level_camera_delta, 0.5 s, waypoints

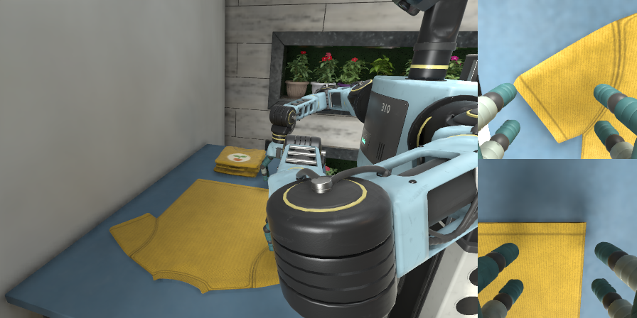R 148 385 825, 0 100 0, 96 0 -27, 64, tips 19 -40 131, 19 40 131, -19 40 131, -19 -40 131. L 127 385 468, 0 100 0, -96 0 27, 64, tips 19 38 131, 19 -42 131, -19 -42 131, -19 42 131. Base. Camera 459, 1 36 93, 100 -2 0

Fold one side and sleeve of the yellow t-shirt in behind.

R508526496500500500482t500510500i500491500m500491500r500509500 L511526501500500500483t500491500i500509500m500509500r500491500
